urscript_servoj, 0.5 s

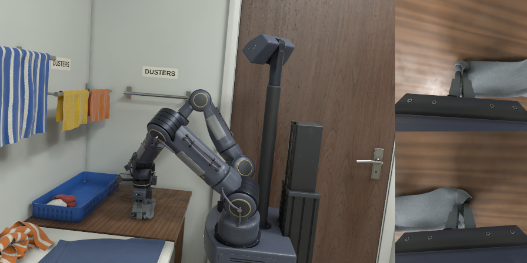R joints -22 38 -22 104 -6 41 3, 457 -166 14, 0 5 -100, 9 -99 -5, 10. L joints -6 49 29 100 -48 54 67, 439 6 15, 1 -6 -100, 9 -99 6, 4. Torso joints 420. Base. Camera 131 1373 552, 8 -99 -13, -99 -9 8
servoj([-0.3902, 0.6573, -0.3900, 1.8219, -0.0964, 0.7236, 0.0565]) # right
rq_move(232) # right
servoj([-0.0971, 0.8625, 0.5078, 1.7403, -0.8332, 0.9429, 1.1763]) # left
rq_move(246) # left
set_torso([0.420])
set_base([0.000, 0.000, 0.0000])

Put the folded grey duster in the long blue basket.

servoj([-0.3897, 0.6392, -0.3863, 1.8238, -0.0935, 0.7356, 0.0521]) # right
rq_move(255) # right
servoj([-0.0913, 0.8520, 0.5176, 1.7385, -0.8180, 0.9513, 1.1638]) # left
rq_move(254) # left
set_base([0.000, 0.000, 0.0002])
